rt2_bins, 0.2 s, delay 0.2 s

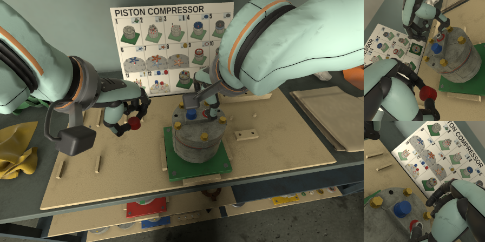R 454 -49 199, 0 -1 -100, 97 26 0, 25, tips 13 13 90, 13 65 91, 5 37 62. L 396 85 215, 0 1 -100, -82 58 1, 8, tips 14 -24 91, 15 -52 92, 5 -38 52. Base. Head -1 37. Camera 204 1 460, 63 -2 -78, -2 -100 1

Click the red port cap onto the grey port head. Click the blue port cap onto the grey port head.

0 133 97 132 129 128 173 175 128 128 128 128 128 128 128 128 128 143 92 123 128 128 163 255 129 127 128 128 129 128 128 128 128 128 128 128 128 128
